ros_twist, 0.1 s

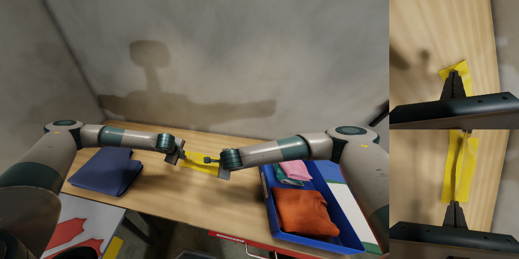R 556 -61 60, 46 3 -89, 88 -11 46, 3. L 589 156 60, 44 -14 -89, 86 -21 46, 4. Base. Camera 139 15 674, 75 12 -65, 16 -99 0

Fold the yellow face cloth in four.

right_twist: {linear: {x: -0.022, y: -0.002, z: -0.069}, angular: {x: 0.03, y: -0.17, z: 0.00}}
right_gripper: {position: 0.001}
left_twist: {linear: {x: -0.021, y: -0.005, z: -0.063}, angular: {x: -0.04, y: -0.18, z: 0.00}}
left_gripper: {position: 0.000}
cmd_vel: {linear: {x: 0.000, y: 0.000}, angular: {z: 0.00}}
